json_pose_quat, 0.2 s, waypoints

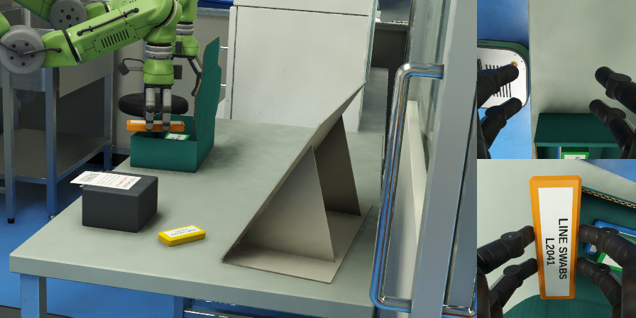R 438 -5 912, 0 -1 -100, -37 93 -1, 35, tips 18 -25 146, 18 26 146, -18 26 146, -18 -26 146. L 386 360 919, 0 0 -100, 100 6 0, 71, tips 18 43 146, 18 -43 147, -18 -43 147, -18 43 147. Base. Camera 954 -1628 1342, -19 94 -29, 98 21 6
{"right": {"position": [0.438, -0.005, 0.912], "rotation": [0.001, 0.191, -0.982, 0.003], "gripper": 0.035, "thumb": [0.018, -0.025, 0.146], "index": [0.018, 0.026, 0.146], "middle": [-0.018, 0.026, 0.146], "ring": [-0.018, -0.026, 0.146]}, "left": {"position": [0.386, 0.360, 0.919], "rotation": [0.001, -0.686, -0.728, 0.001], "gripper": 0.071, "thumb": [0.018, 0.043, 0.146], "index": [0.018, -0.043, 0.147], "middle": [-0.018, -0.043, 0.147], "ring": [-0.018, 0.043, 0.147]}, "base": [0.000, 0.000, 0.000]}

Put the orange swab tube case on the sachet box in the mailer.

{"right": {"position": [0.446, 0.045, 0.913], "rotation": [0.002, 0.105, -0.995, -0.001], "gripper": 0.021, "thumb": [0.018, -0.018, 0.144], "index": [0.018, 0.014, 0.143], "middle": [-0.018, 0.014, 0.143], "ring": [-0.018, -0.014, 0.143]}, "left": {"thumb": [0.018, 0.044, 0.146], "index": [0.018, -0.044, 0.147], "middle": [-0.018, -0.044, 0.147]}}
